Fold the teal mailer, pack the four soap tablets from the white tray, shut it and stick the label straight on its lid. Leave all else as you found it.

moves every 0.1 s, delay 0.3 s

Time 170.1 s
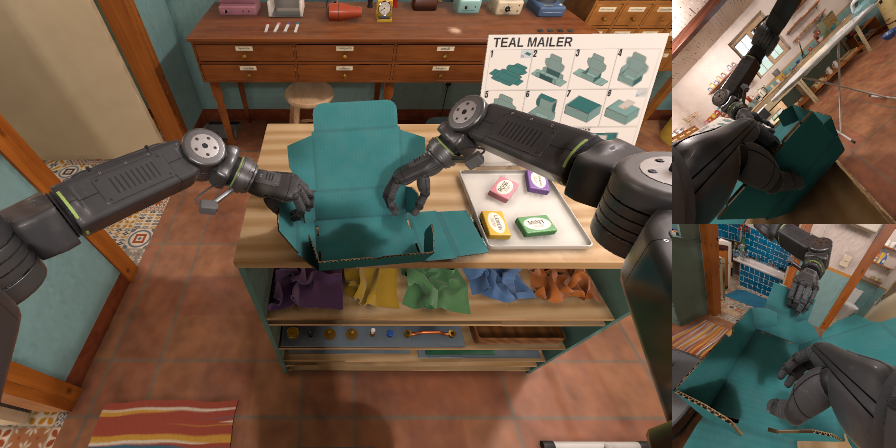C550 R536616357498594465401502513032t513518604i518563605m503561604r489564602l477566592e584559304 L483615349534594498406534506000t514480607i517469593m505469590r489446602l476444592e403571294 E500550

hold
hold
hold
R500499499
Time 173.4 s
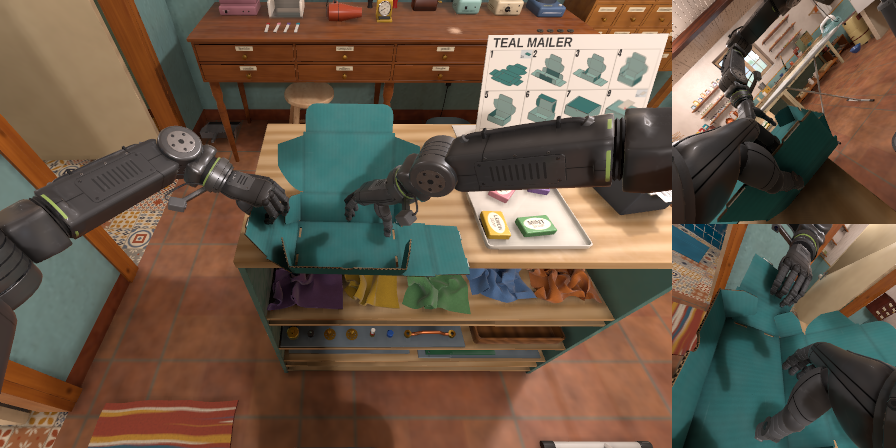C550 R516621350501600498417502555071t513497604i517581605m503581605r489582602l477582589e590541300 L470617348534594497409533523000t514480607i517468593m505470589r489446602l476444592e402572292 E500550

R500516498
hold
R501507498
Rm500501501
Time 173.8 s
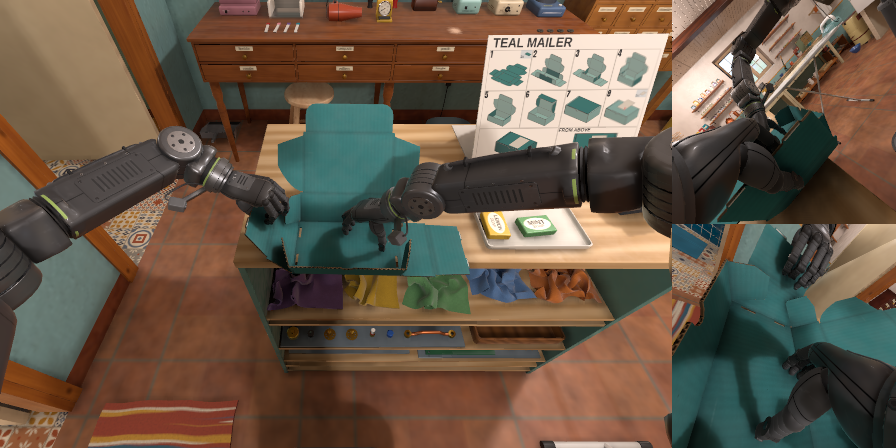C550 R515632350501600499417501556071t513497604i517581605m504580605r489582602l477582589e587549303 L470617348534594497409533523000t514480607i517468593m505470589r489446602l476444592e402572292 E500550

Ri500501500m500502502
Rt500501500
Lt500486498i500503498m501507493
Lt500495499i500501499m500502497
Rm499503502 Lt500501500i500499500m500499500r500499500l500499500
Lr500498500l500498500
Lt500502500i500498501m500498501r500497500l500497500
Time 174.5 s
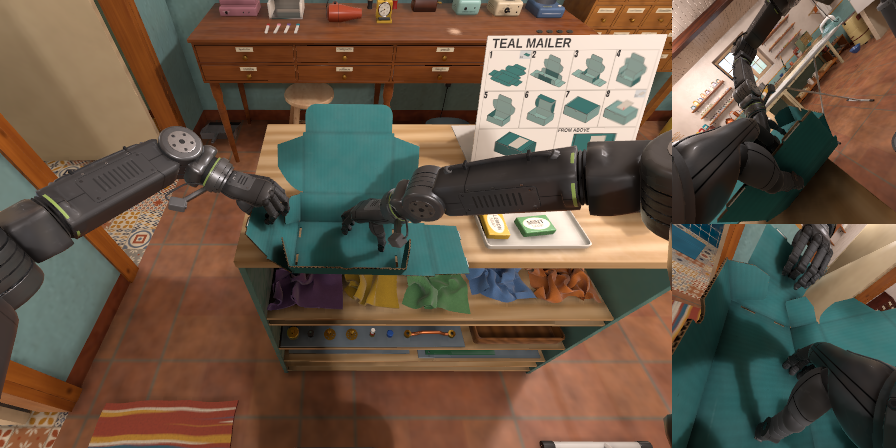C550 R515633351500600500417499556072t513497604i518582605m504580604r489582602l477582589e588550303 L470617349534594497409533523000t514480607i517468593m505470589r489446602l476444592e402573293 E500550

Rm499504503 Lt500502500i500498501m500497501r500497500l500497500
Rt499502501 Lt500504499i500490505m499492506r500497500l500497500
Lt500503498i500489505r500499500l500499500
Rt500501500m499505502 Lt500503498i500493503r500501500l500501500
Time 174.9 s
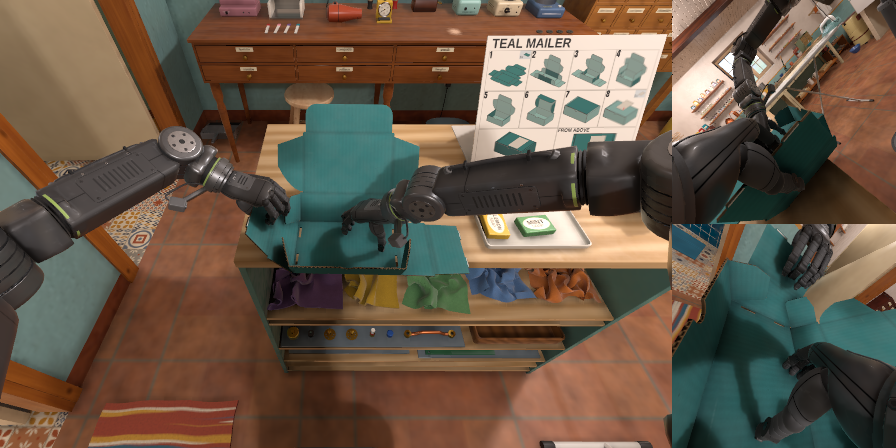C550 R515632351499600501417499556072t513497604i518582605m503580604r489582602l477582589e588550303 L470617349534594497409533523002t514482607i517466594m505468590r489443602l476442592e402573293 E500550

Rt500500499 Li500501501m500499501r500503500l500503500
Lt500500501i500504499
Rt500499500m499506501 Lt500499501i500505499
hold
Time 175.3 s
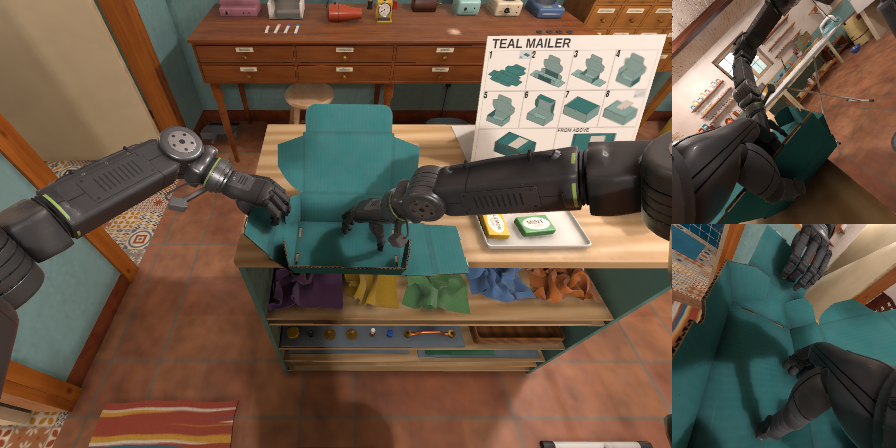C550 R515632351499600501417499556070t512498605i518582605m503580606r489582602l477582589e588550303 L470617349534594497409533523014t514485605i517456599m504461595r489442602l476441592e402573294 E500550

hold
Rm499507501
hold
Lt500499500
hold
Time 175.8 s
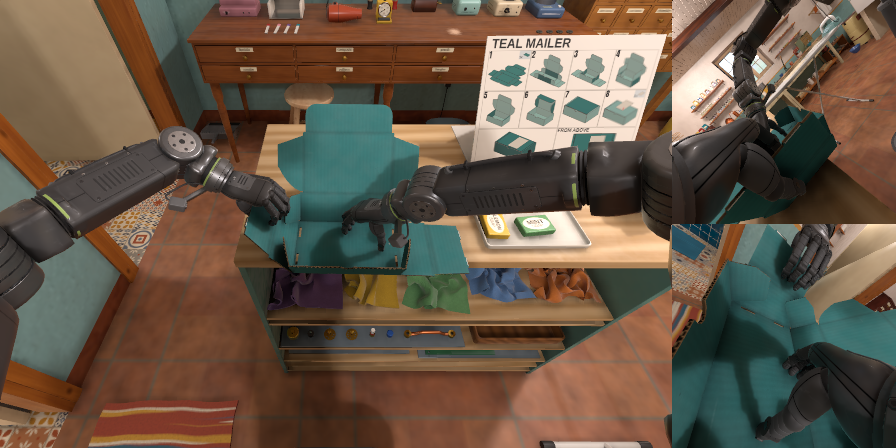C550 R515632351499600501417499556071t512497604i518582605m503580605r489582602l477582589e588550303 L470617349534594497409533523011t514485606i517462598m504461595r489444602l476443592e402573294 E500550

Rm499507501
L500500501
Rm499508501
hold
L500500501
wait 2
Rm499509500 L505497499497495502500
L511494497495490504500e495490499
L518491494496487510500
Rm499509501 L524491493499486515500t500501500
L526493493501488519500
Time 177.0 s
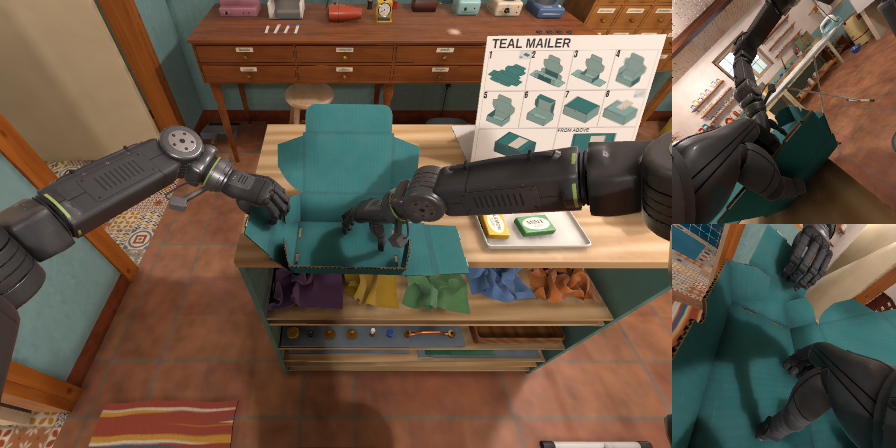C550 R515632351499600501417499556071t512497605i518582605m503581605r489582602l477582589e588550303 L470617349533594497408533522010t514485606i517462598m504461595r489444602l476443592e403573294 E500550

L524497494502491519500
L518503496501494514500
Rm499509501 L511507498
L505508499t500499500
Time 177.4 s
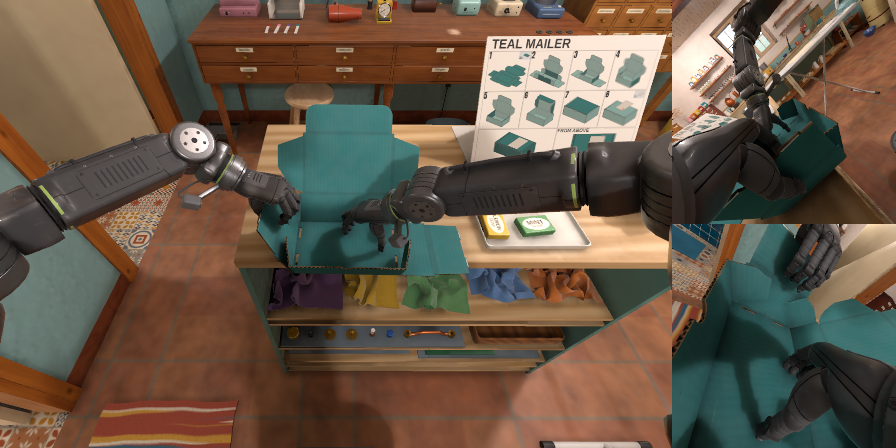C550 R515633351499600501417499556071t512497605i518582605m503581605r489582602l477582589e588550303 L476615348521598498403521509011t514485606i517462598m504461595r489445602l476443592e401567295 E500550

Rt501500500
hold
hold
Rm498510501
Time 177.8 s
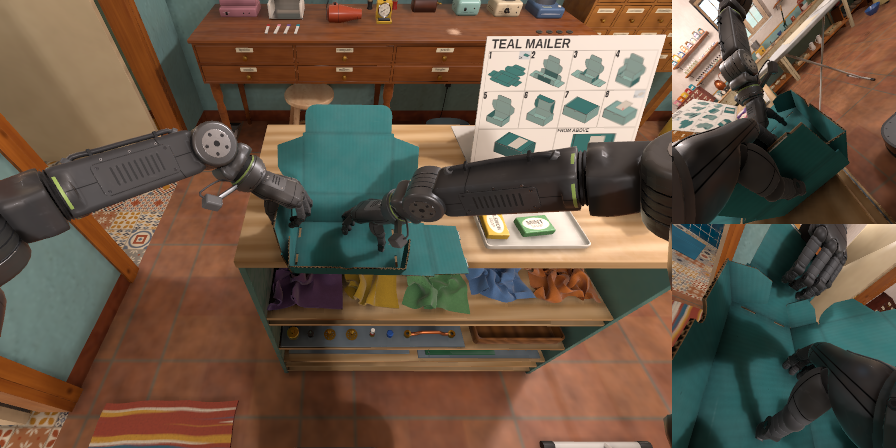C550 R515633351499600501417499556071t512497605i518582605m504581605r489582602l477582589e587550303 L480616347509600500400509504012t514486606i517462598m504461595r489445602l476443592e403564297 E500550

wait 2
Rt500499500 L503504500t500499500
L506507500
L506508500
Lt499499499
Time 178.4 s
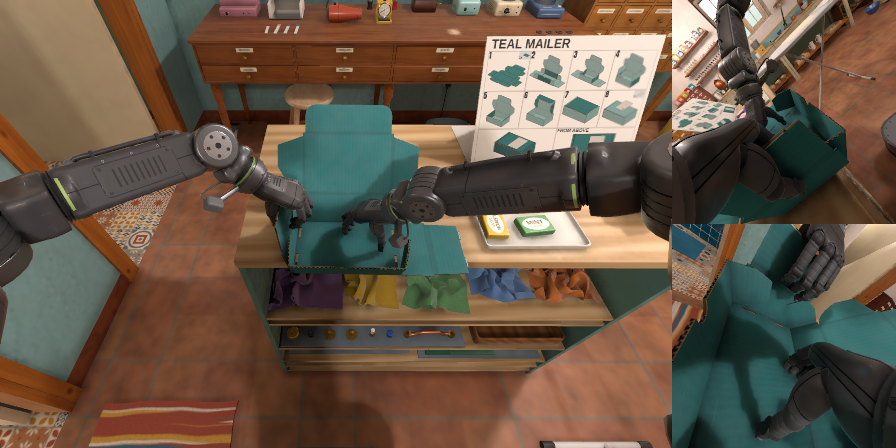C550 R515633351499600501417499556071t513498605i518582605m503581605r489582602l477582589e588550303 L480616347509600500400509504011t514485606i517462598m504461595r489445602l476443592e403564297 E500550

hold
L501501500
Lt500498500
hold
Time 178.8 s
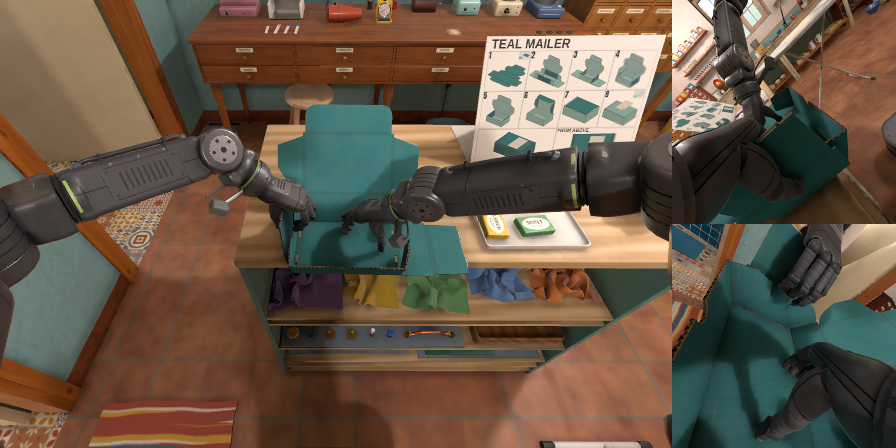C550 R515633351499600501417499556072t513497605i518582605m503581605r489582602l477582589e588550303 L481618347509600500400509504011t514485605i517462598m504461595r489445602l476443592e405565298 E500550

hold
L500503501
Rt500500499m499511500 L500506501
Lt500498500
hold
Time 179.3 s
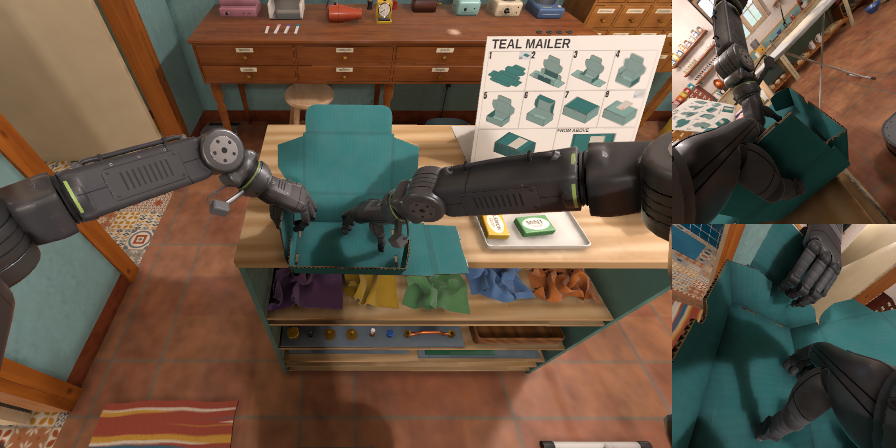C550 R515633351499600501417499556072t513497605i518582605m503581605r489582602l477582589e588550303 L482618347509600500400509504011t514485605i517462598m504461595r489445602l476443592e405565298 E500550

Rt500500501
Rt500500501m499510501
L500504500
Lt500497501
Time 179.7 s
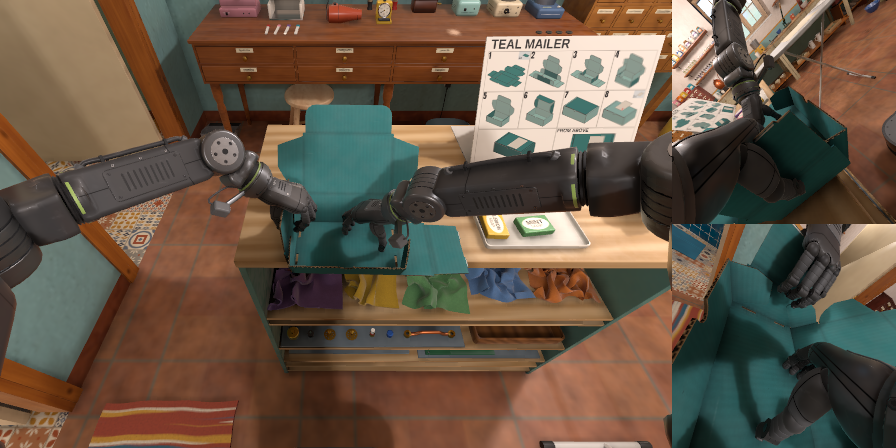C550 R515633351499600501417499556072t513497604i518582605m503582605r489582602l477582589e588550304 L482619347509600500400509504011t514485605i517462598m504461595r489445602l476443592e405566298 E500550

hold
L500502500t501497500
L500499501
L501499508
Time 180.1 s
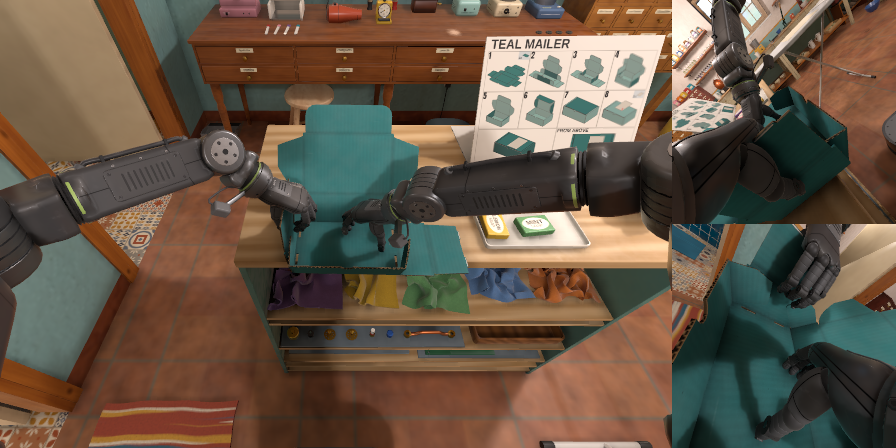C550 R515633351499600501417499556072t513497605i518582605m503582605r489582602l477582589e588550304 L482619347509600501400509504011t514485606i517462598m504461595r489445602l476443592e405566298 E500550

L502500515
L502502516
Rt500501499 L502504511
Rt500502500i500498501m501506500 L501507506
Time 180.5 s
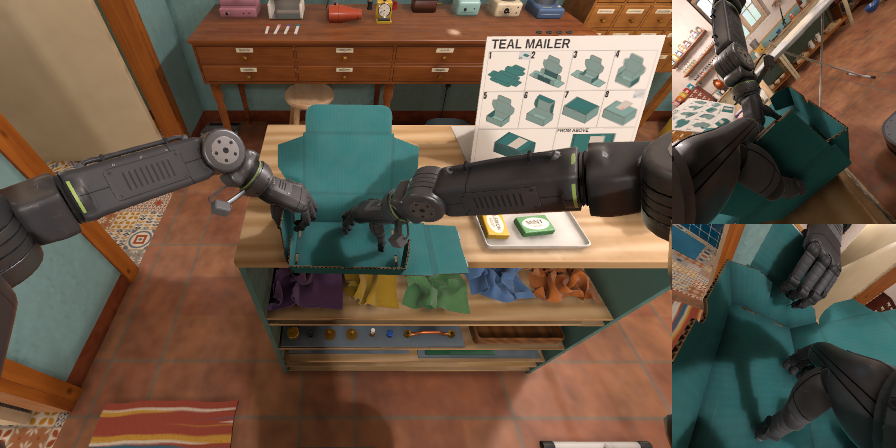C550 R515633351499600501417499556072t513497605i518582605m503582605r489582602l477582589e588550304 L482619348509600500400509504011t515485606i517462598m504461595r489445602l476443592e405566298 E500550

Rt500511501i500493501m502498500 L500509503t498496500e504502502
Rt500520501i500489501m502493500 Le503500502
Rt501518501i500492501
Rt501513501i500496501 Lt498496499
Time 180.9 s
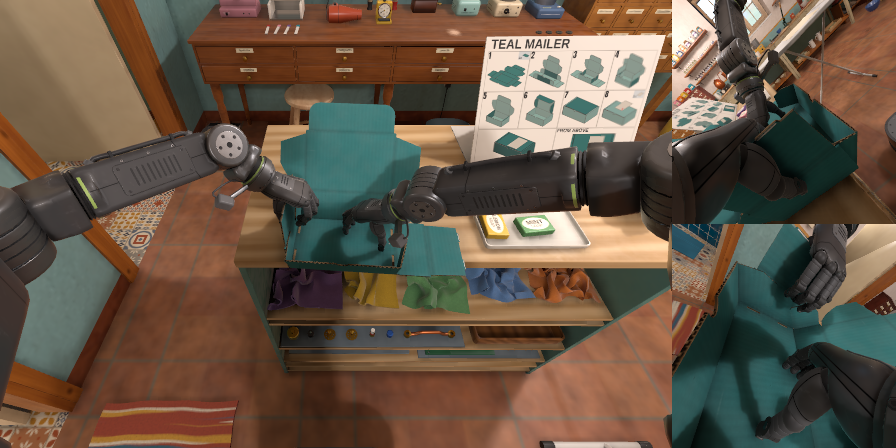C550 R515633352499600501417499556072t513498604i518581606m501586605r489582602l477582589e587550304 L482619351509600501400509504012t516486606i517462598m504461595r489445602l476443592e408566300 E500550

Rt501505500i500499500m501497500 Lt498497499
Rt501501500i501500500 Lt497497499
Rt501498500i501501500
R501506499499500499500t501496500i501502500
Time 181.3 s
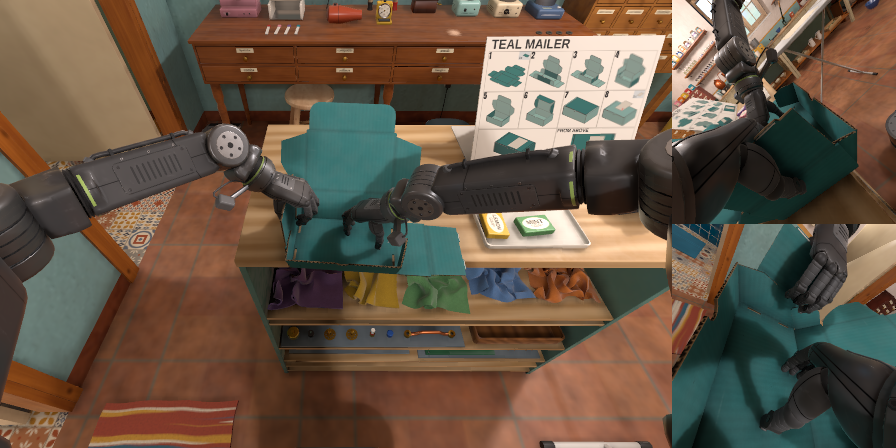C550 R515632351500600500417500556061t512506605i517577606m503581605r489582602l477582589e587550304 L483619351509600502400508504011t515485606i517462598m504461595r489445602l476443592e408565300 E500550

R499500501499502499500i501503500m500500501
R498491502499504499500t501495500
R497474502e500481499
R497458502500503499500t500495499i500502499 Lt499497500
R499461500i500502499
R500473498
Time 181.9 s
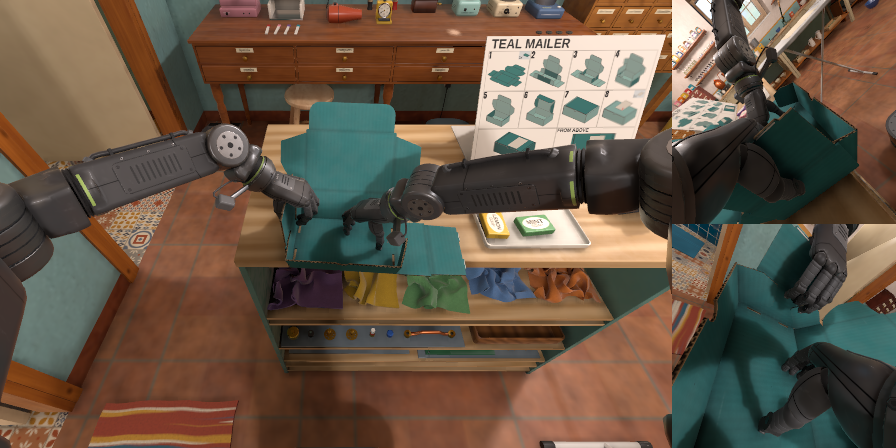C550 R515632351500600499418501557064t512503605i517578606m503581605r489582602l477582589e587550304 L483619351508600502400508504011t513485605i517462598m504461595r489445602l476443592e408565300 E500550

R500487497500500500500 Lt501501501
hold
Lt501501500i500501499
Lt501501500
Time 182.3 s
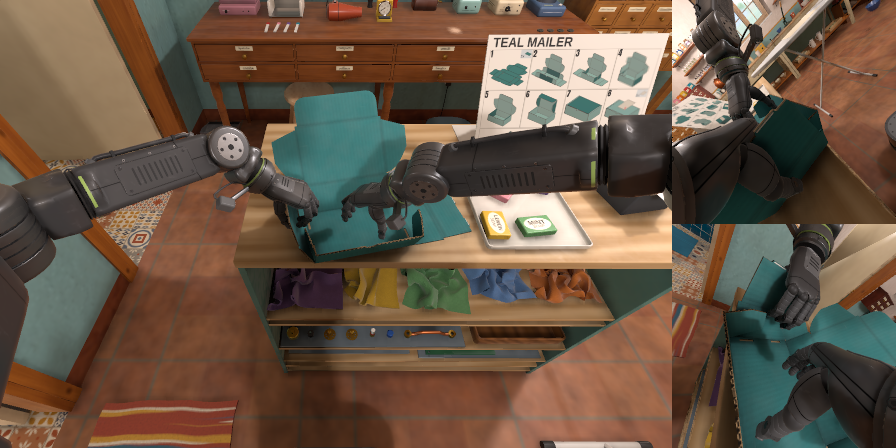C550 R514621351501600499420502560071t512497605i518581605m503581606r489582602l477582589e589542301 L483621350509600500400509504008t512482605i517462598m504461595r489445602l476443592e408565298 E500550

R500497499t500503500i500496500m500498499r500498500l500498501 L499496499i501498500m500497501r500499500l500499500
R500479501t500505500i500494500m500493499r500492500l500496502 L497478498t500504499i502484506m499486507r500493500l501493500
R503460506500501500500t500505500i500494500m500495500r500491500l500496502 L495459498t499509498i502471507m499479508r500489500l500488500
R523457515499505499500t500505500i500494500m500495500r500496500l500496502e511483491 L494450497t499514498i501468505m499477507r500488500l500486500
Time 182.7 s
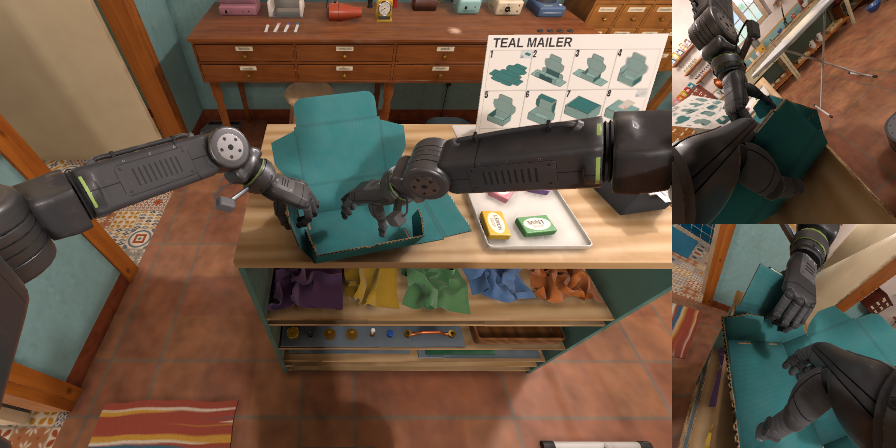C550 R514620351501600499420502559071t512497604i518581605m503581606r489582602l477582589e589542301 L483621350509600500400509504010t514484606i517462598m504461596r489444602l476443592e408566299 E500550

R546466525498510498500t500505500m500496500r500497500l500495501 L495452497t499508499i499482502m500482503r500490500l500491500
R566479532497515497500t500505500i500497500m500498500 L496458498t500501500i499494500m500489501l501495499
R574487536497517497500t501521498i500489499m500494499 L498464498500498501500t500497500
R564495533497516497500t500504500i500497500m500499500 L503474496499488501500m500497500e493481497
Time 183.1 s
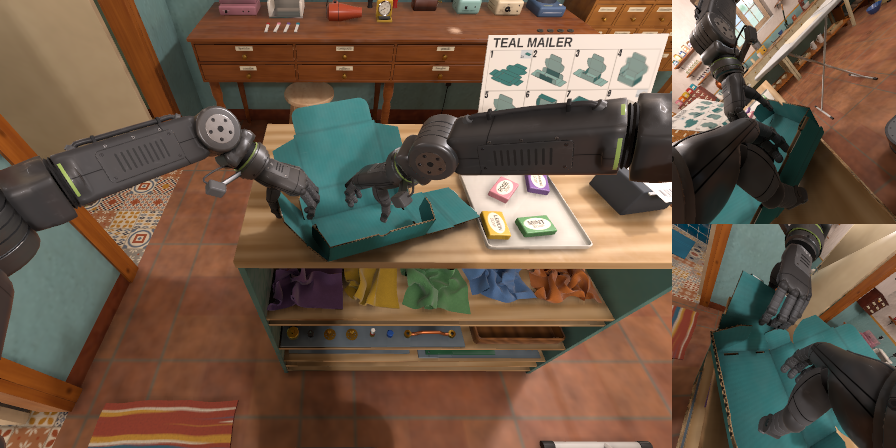C550 R517611353502600499421502561057t513503604i518573605m503574605r489574602l477577591e590539300 L481610350509600500400509504049t513495604i519430605m503437605r489432603l476429592e406562298 E500550

R549501527498514497500t500496500i500503500e505506498 L507484493499477502500e491481493
R536507522498513497500e499506502 L511493490498468503500e488479494
R530510521498512498500e495505505 L513496489499463502500e492477494
R528512521498512498500 L515497488499462502500
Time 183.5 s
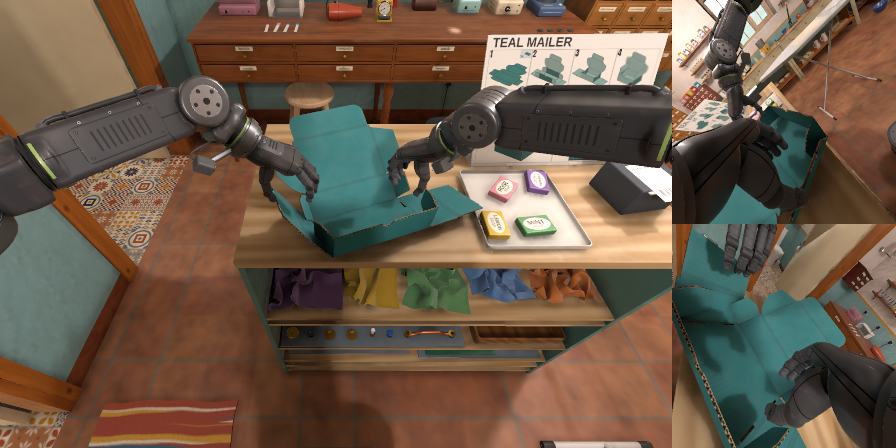C550 R535606363504600495431506572038t513517604i517566605m503570605r489572602l477574591e597538295 L480600350508600500400508501052t513494604i518428605m503429605r489428603l477426591e404556297 E500550

R527512521498512498500 L516497488499461502500
R527511521498512498500 L517498488498461502500
R526511520499512498500 L517498488498461502500
R526511520499512498500 L516498488499461502500
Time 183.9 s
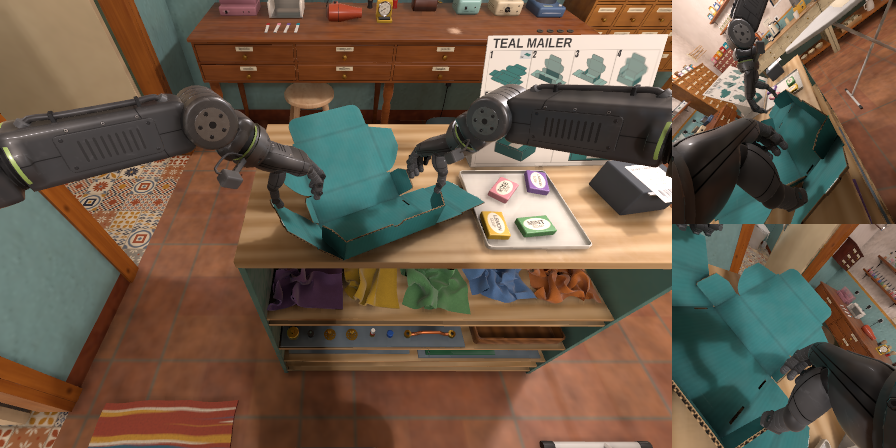C550 R546609370505600492441510580051t513508604i518572605m503571605r489572602l477574591e597540296 L484599347504600501406504466052t513493604i518428605m503428605r489428603l477426591e401549295 E500550

R525512519499511498500 L516499489499461502500
R518516516499508499500 L516505490499463502500e527495516
R510520512500505499500 L517514491498465501500e530501518
R503525509 L518521492497468501500
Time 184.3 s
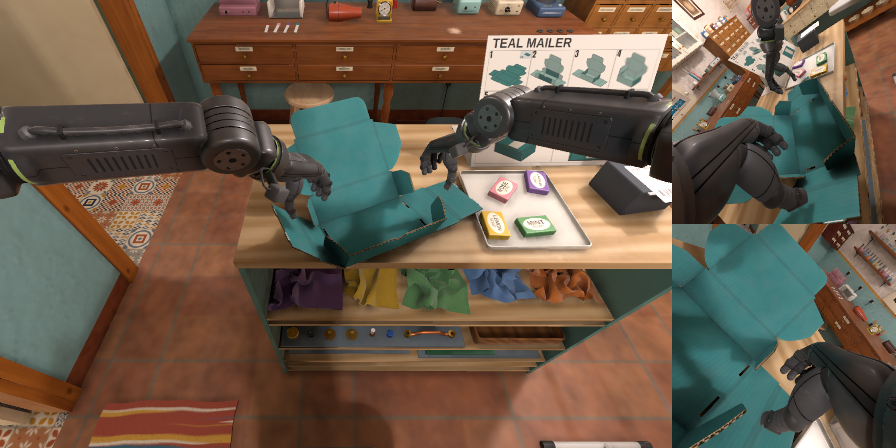C550 R555614377505599488453513587051t513507604i518572605m503571605r489572602l477574591e595543297 L489599343501600500431500428052t513493604i518428605m503428605r489428603l477426591e403543297 E500550

R499527507 L518525492497469501500
R498527507 L518526492496470501500e540511519
R498525506 L517525492497472501500e542503517
R498519504 L512518493498479501500e533499512
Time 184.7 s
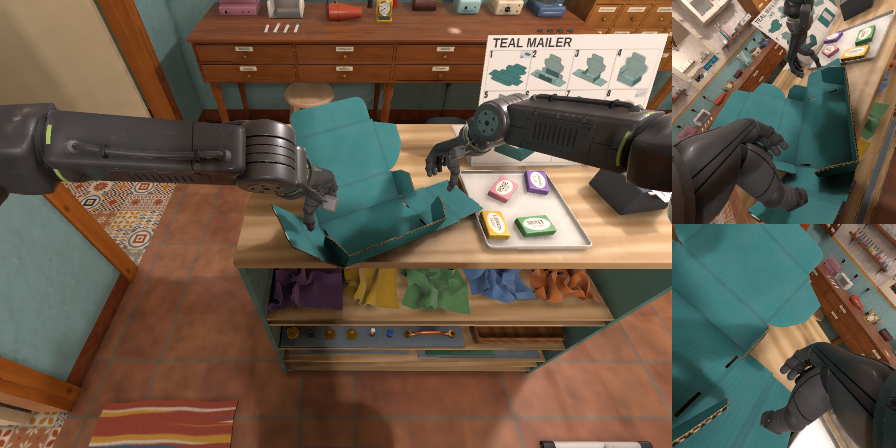C550 R559620381505599487458514590051t513507604i518572605m503571605r489572602l477574591e592548300 L494603341499600497461497408052t513493604i518428605m503428605r489428603l477426591e411542301 E500550

Le519496506
L502504497
L500501498
hold
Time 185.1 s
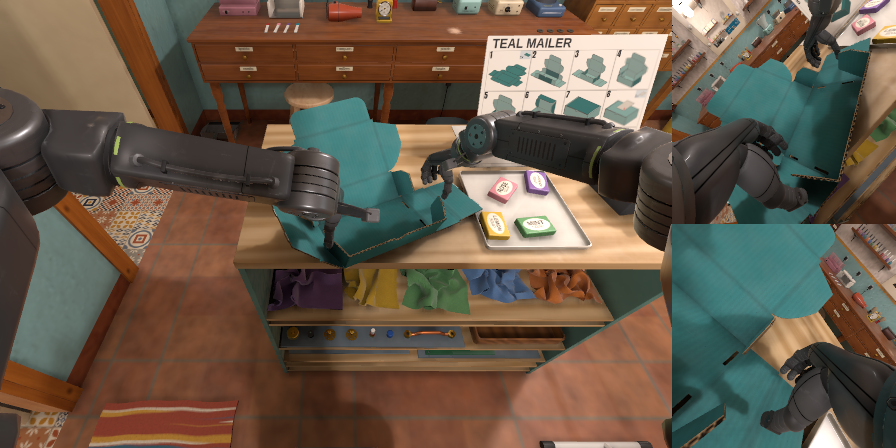C550 R558627383505599487459514590051t513507604i518572605m503571605r489572602l477574591e588554302 L499610339499600494486494401052t513493604i518428605m503428605r489428603l477426591e422544306 E500550

hold
hold
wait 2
L499499498
hold
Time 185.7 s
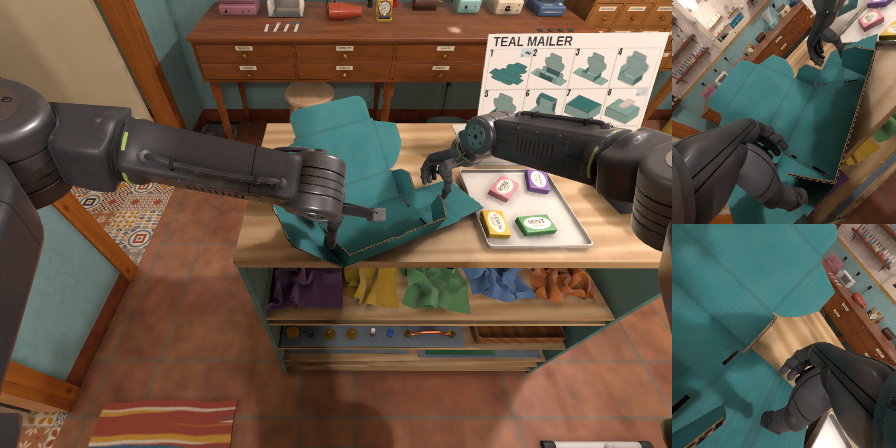C550 R558627383506599488459513590051t513507604i518572605m503571605r489572602l477574591e588554302 L499610338499600493490493401052t513493604i518428605m503428605r489428603l477426591e425543307 E500550

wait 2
R501479496501497500500e504488498 L500494498e502494500
R503460494501494501500e512478494 L502489498e505488500
R505442493502492501500 L503484497e505482499
R504438488502491502500 L506483496500499500500e511480500
R494449471503490502500 L518486494502492500500e529477503
R483464452504488503500 L531492492503485500500e551473505
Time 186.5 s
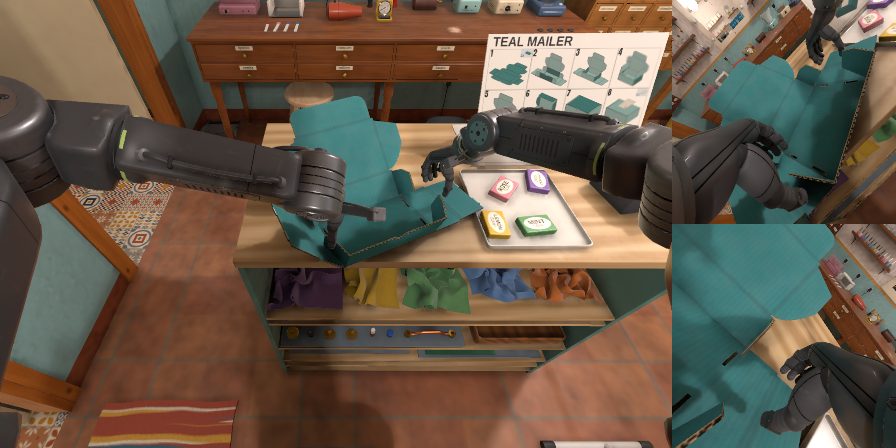C550 R558625383506599488457513590051t513507604i518572605m503571605r489572602l477574591e590551301 L499609338499600493490493401052t513493604i518428605m503428605r489428603l477426591e425541307 E500550

R474478435505487503500 L542496489505478500500e571472504
R470485428505487504500 L546498488506477501500e579472499
R469493432504489504500 L535501491505482501500e563479496
R470500441503492504500 L520504494e542486495
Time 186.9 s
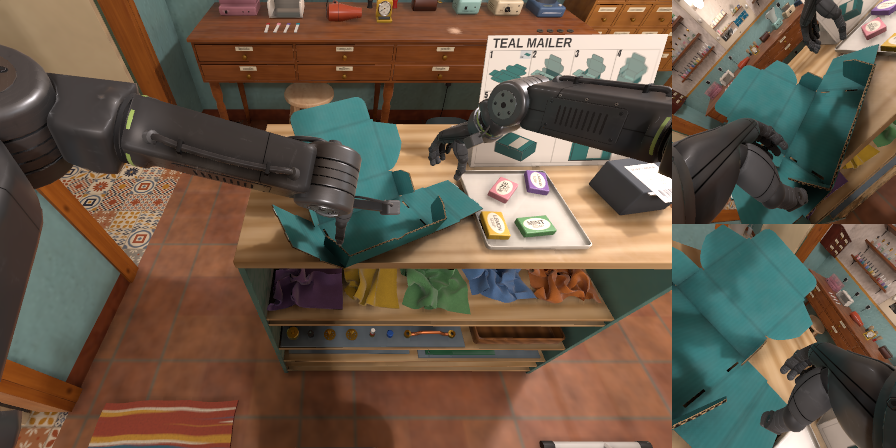C550 R558608377505600493448509585051t513507604i518572605m503571605r489572602l477574591e598542295 L504605337500600494496494400052t513493604i518428605m503428605r489428603l477426591e432535307 E500550

R471507450502495503500 L507506498502495500500e522491496
R473509456501496503500e512509489 L501507499e513494497
R481508468e510512492
R489504480
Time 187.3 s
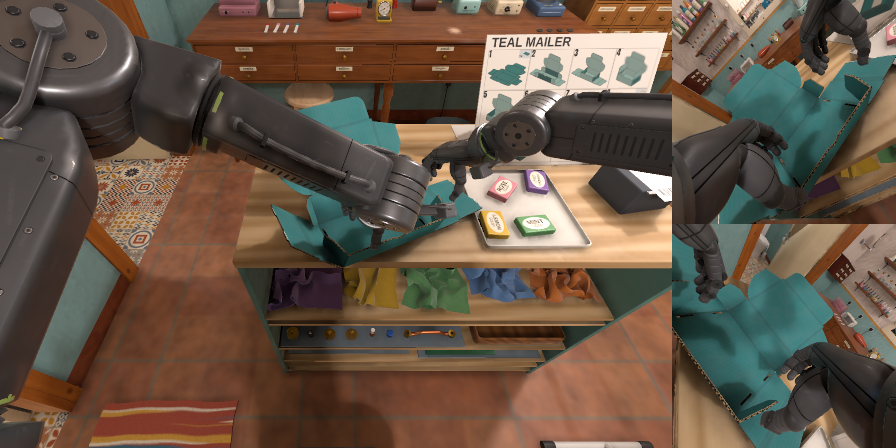C550 R550605360503600499439503579051t513507604i518572605m503571605r489572602l477574591e607537286 L515605335499600499516499401052t513493604i518428605m503428605r489428603l477426591e451527307 E500550

hold
L499500499
hold
hold
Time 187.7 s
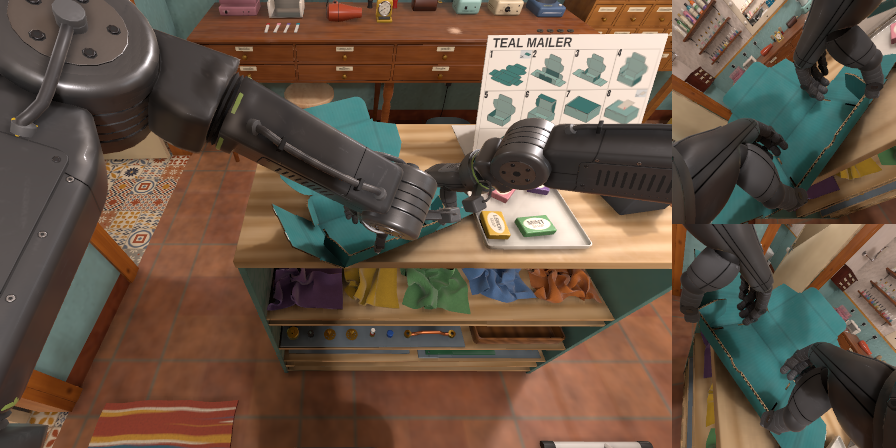C550 R543607348500600500435500576051t513507604i518572605m503571605r489572602l477574591e611539282 L516607334500600500518500402052t513493604i518428605m503428605r489428603l477426591e455526306 E500550

hold
hold
R499511499 L499510499
R499522499 L499521499
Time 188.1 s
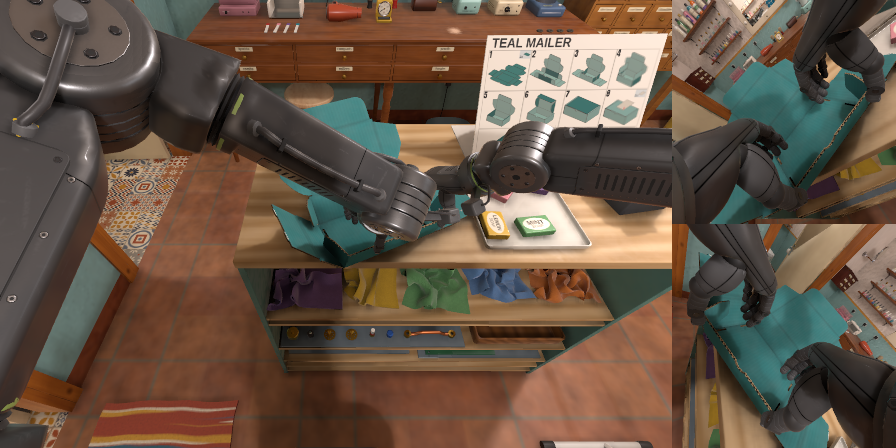C550 R542608346500600500435500576051t513507604i518572605m503571605r489572602l477574591e611540282 L516608334500600500518500402052t513493604i518428605m503428605r489428603l477426591e454526306 E500550

R499532499 L499531499e504526507
R499534499 L499534499e500534509
R499525499 L499526499
R499514498 L499515498
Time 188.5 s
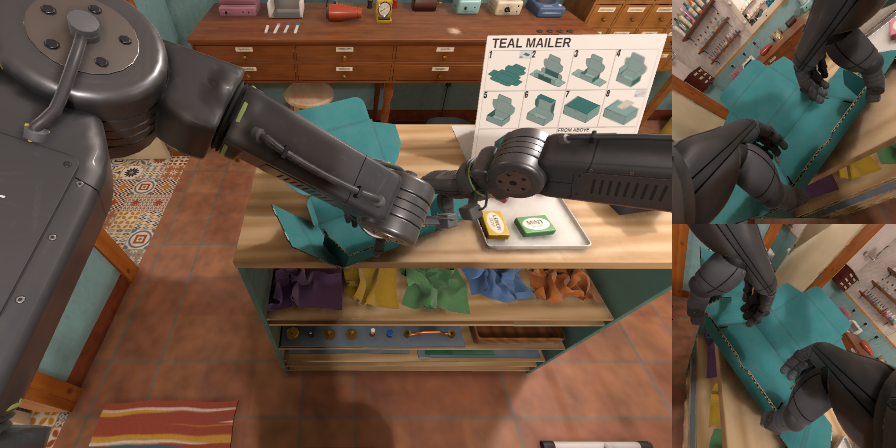C550 R542611347500600500435500576051t513507604i518572605m503571605r489572602l477574591e611541283 L516611335500600500518500402052t513493604i518428605m503428605r489428603l477426591e455527307 E500550

hold
hold
L499500499
R499500499
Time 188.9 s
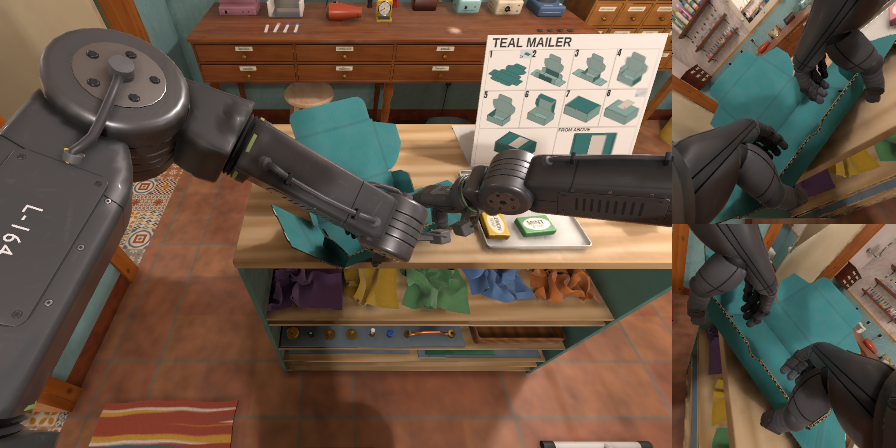C550 R542619346500600500435500576051t513507604i518572605m503571605r489572602l477574591e610544284 L516618334500600500518500402052t513493604i518428605m503428605r489428603l477426591e455535309 E500550

hold
hold
hold
R498499500 L498499499
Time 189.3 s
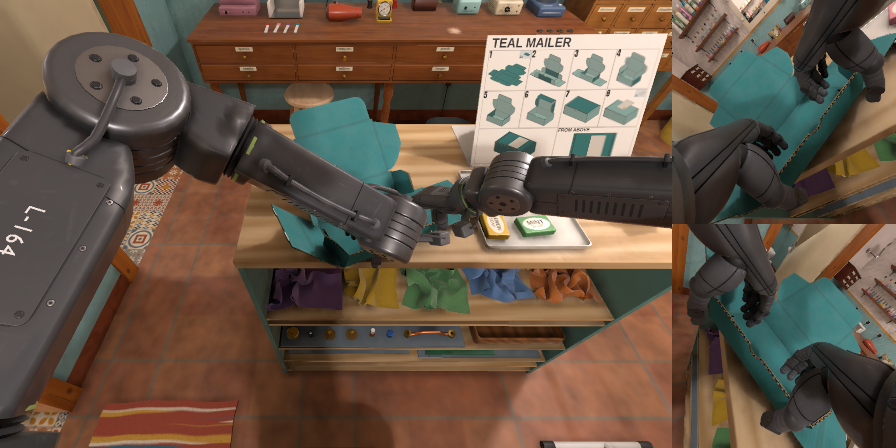C550 R542619346500600500435500576051t513507604i518572605m503571605r489572602l477574591e610545285 L516619334500600500518500402052t513493604i518428605m503428605r489428603l477426591e455536309 E500550

hold
hold
R499500499
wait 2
Rt500505500i500494500m500495500r500495500l500494500 Lt500494500i500506500m500505500r500505500l500506500
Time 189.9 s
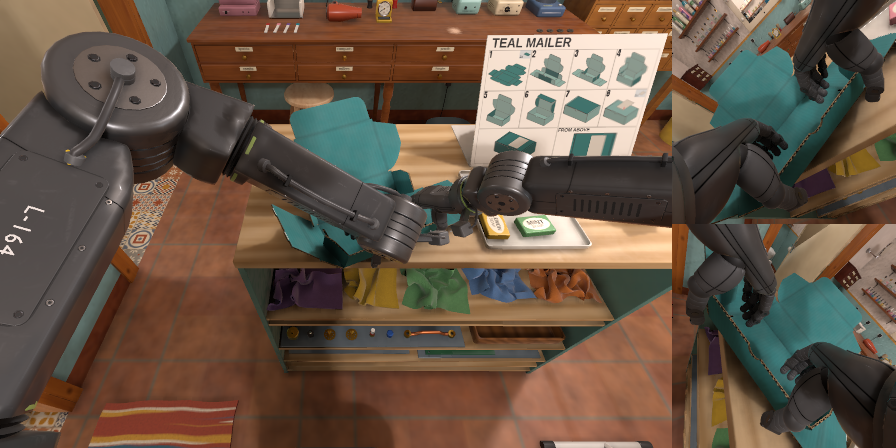C550 R542619347500600500435500576051t513507604i518572605m503571605r489572602l477574591e610545285 L516619334500600500518500402052t513493604i518428605m503428605r489428603l477426591e455536309 E500550

hold
Rt500505500i500494500m500495500r500495500l500495500 Lt500494500i500505500m500505500r500505500l500506500
Rt500504500i500495500m500495500r500495500l500494500 Lt500496500i500505500m500505500r500505500l500506500
Rt500504500i500495500m500495500r500495500l500494500 Lt500496500i500505500m500505500r500505500l500506500
Rt500504500i500496500m500495500r500494500l500495500 Lt500496500i500505500m500505500r500506500l500506500
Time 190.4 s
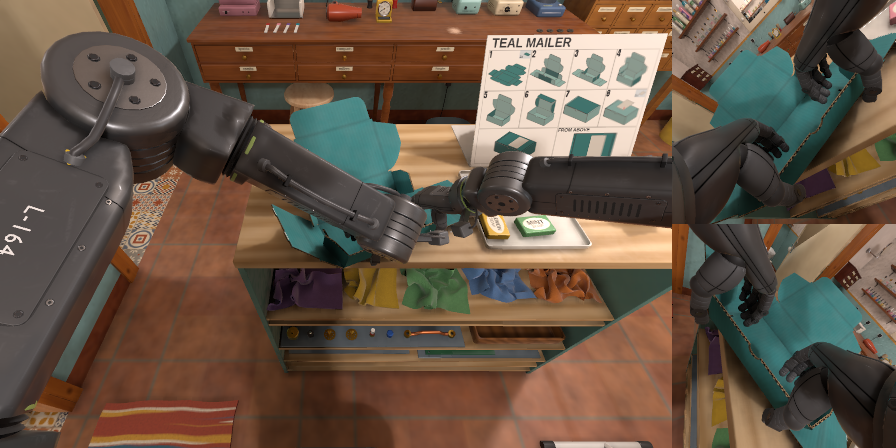C550 R542619347500600500435500576043t513511604i517566605m503567605r489568602l477568591e610545285 L516619334500600500518500402043t513488604i518433605m503433605r489433603l477432591e455536309 E500550

Rt500504500i500496500m500495500r500494500l500495500 Lt500496500i500504500m500504500r500506500l500505500
Rt500504500i500496500m500495500r500494500l500495500 Lt500496500i500504500m500504500r500506500l500505500
Rt500504500i500496500m500495500r500494500l500495500 Lt500496500i500504500m500504500r500506500l500505500
Rt500504500i500496500m500495500r500494500l500495500 Lt500496500i500504500m500504500r500506500l500505500
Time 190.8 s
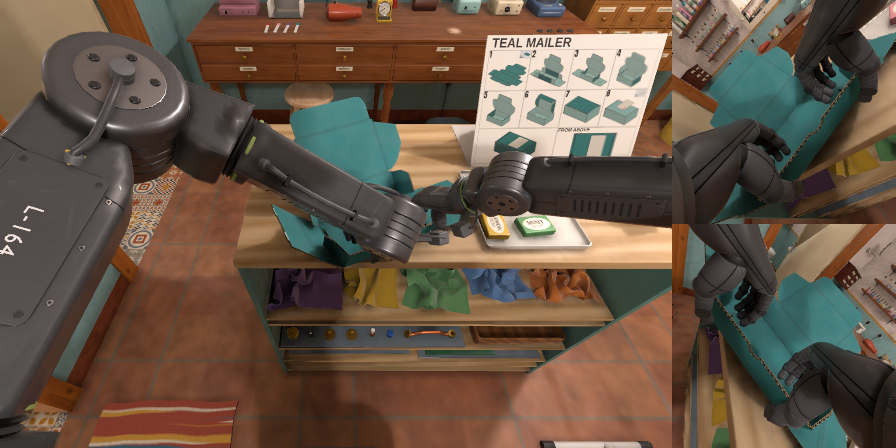C550 R542619347500600500435500576032t513516604i517561605m503561605r489561603l477561592e610545285 L516619334500600500518500402032t513484604i518439605m503439605r489439603l477439591e455536309 E500550

Rt500504500i500496500m500495500r500494500l500495500 Lt500496500i500504500m500504500r500506499l500504500
Rt499505500i500496500m500495500r500494500l500495500 Lt500496500i500504500m500504500r500506499l500504500
Rt499505500i500496500m500495500r500494500l500495500 Lt500496500i500505500m500504500r500506500l500504500
Rt500505500i500496500m500495500r500494500l500495500 Lt499496500i500505500m500504500r500505500l500504500
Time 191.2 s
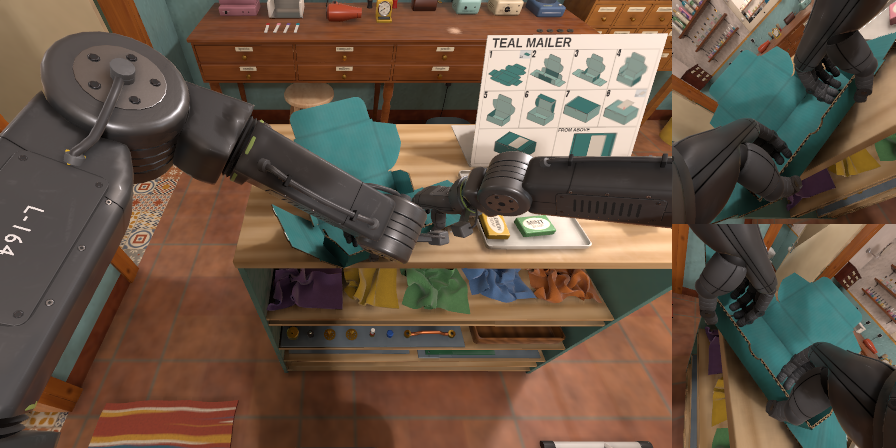C550 R542619347500600500435500576023t513520605i517556605m503555605r489554603l477556592e610545285 L516619334500600500518500402024t513480604i518444605m503443605r489446603l477445591e455536309 E500550

Rt500505500i500496500m500495500r500494499l500495500 Lt499496500i500505500m500504500r500505500l500504500
Rt500505500i500496500m500495500r500495499l500495500 Lt500496500i500505500m500505500r500505500l500504500
Rt500505500i500496500m500495500l500496500 Lt500495500i500505500m500505500l500504500
Rt500505500i500496500m500496500 Lt500495500i500505500m500505500l500504500
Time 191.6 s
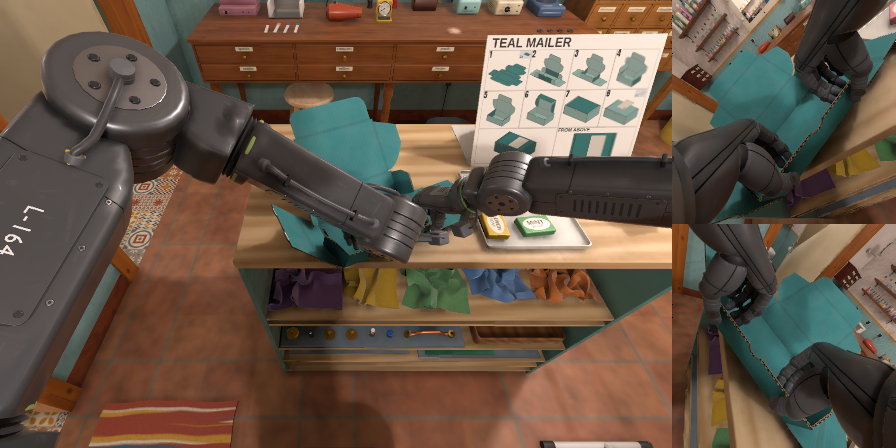C550 R542619347500600500435500576010t513526605i517551605m503548605r489546603l477548592e610545285 L516619334500600500518500402012t513474604i518450605m503449605r489454602l477450591e455536309 E500550

Rt500506500i500495500 Lt500495500i500505500m500505500
Rt500502499i500497500l500499500 Lt500498499i500502499m501500500r500502500l500503500
Rt501507498i500497499m500498499r500497500l500497500 Lt501494498i499505498m500500499l500503500
Rt501512495i500495497m500497498 Lt501488496i499507497m500501499
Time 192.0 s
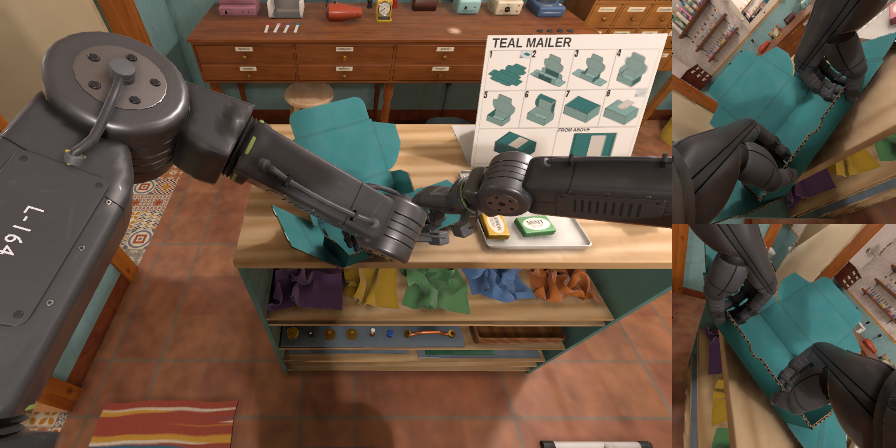C550 R542619347500600500435500576002t513531605i517547605m503543606r489542602l477544592e610545285 L516619334500600500518500402003t513470605i518454606m503454605r489458602l477455592e455536309 E500550

Rt501515494i500494497m501496498 Lt501486495i499508497m500502499
Ri499493497
Rt501513495i499492497m500495498l500499500 Li499510496m500502499r500501500l500501500
hold
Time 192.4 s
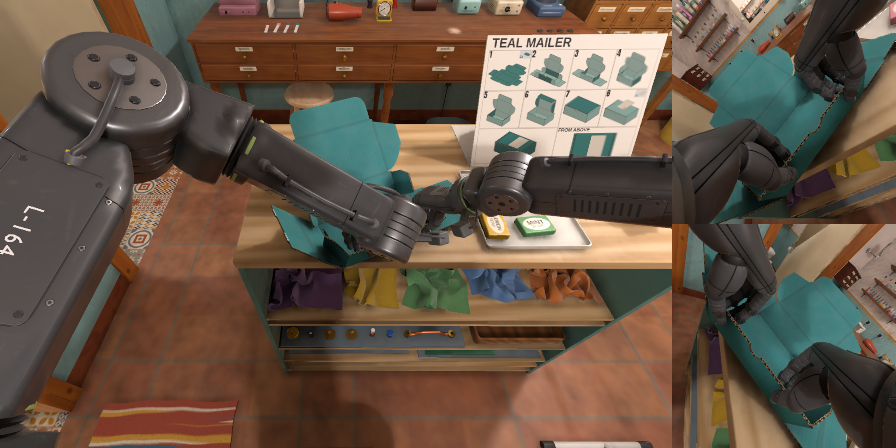C550 R542619347500600500435500576000t513533604i518546605m503543605r489540602l477541592e610545285 L516619334500600500518500402000t513468604i518455606m503456604r489460602l476458592e455536309 E500550

Lr500501500
hold
hold
R488499493500502500500 L488499495500502500500
R478500486500504499500 L477500491500505500500
